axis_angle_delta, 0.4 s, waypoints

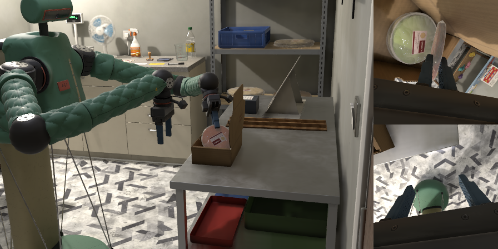R 684 -233 142, 0 0 -100, 1 -100 0, 80. L 828 -14 123, 30 -60 -74, 33 -67 67, 12. Base. Camera 1244 -1705 666, -29 91 -29, 95 29 -4

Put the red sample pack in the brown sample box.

right position: 0.0 -0.1 -0.1; rotation: -0.96 -0.28 -0.02 0.1
left position: -0.2 0.6 -1.2; rotation: -0.79 -0.57 0.22 0.2; gripper: 7.9
base: 0.0 0.0 0.0
